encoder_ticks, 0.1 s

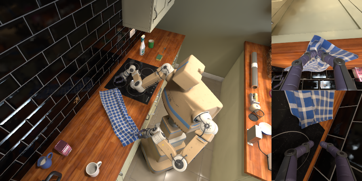R joints 54 4 105 96 -71 -95 -27, 419 -591 980, 73 -13 -67, 66 -12 74, 15, tips 0 -16 146, 0 16 147. L joints 51 25 -74 111 -54 -47 5, 383 26 929, 41 -46 -79, 74 67 -1, 0, tips 0 9 147, 0 -6 148. Torso joints 591. Camera 625 515 2165, -24 -60 -77, -94 34 3
2657,2093,3237,3143,1240,971,1738,15,0,-16,146,0,16,147,2633,2331,1207,3313,1429,1508,2106,0,0,9,147,0,-6,148,591

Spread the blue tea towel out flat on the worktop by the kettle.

2656,2094,3237,3142,1241,971,1738,15,0,-16,146,0,15,147,2662,2317,1223,3325,1362,1515,2172,0,0,-19,130,0,32,121,591
